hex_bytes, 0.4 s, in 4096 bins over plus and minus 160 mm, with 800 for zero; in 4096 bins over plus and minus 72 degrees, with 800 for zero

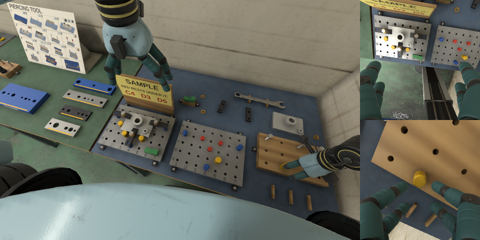R 423 559 101, 0 100 0, 96 0 28, 33, tips 19 -25 131, 19 25 131, -19 25 131, -19 -24 131. L -95 259 262, 0 100 0, 99 0 -15, 112, tips 19 66 131, 19 -66 131, -19 -66 131, -19 66 131. Base. Camera 635, 0 87 49, 100 0 0

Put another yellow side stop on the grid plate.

7FA7FB8F2800800800B46800800800800800800800800800800800800800800800800800800000800800800800800800800800800800800800800800800
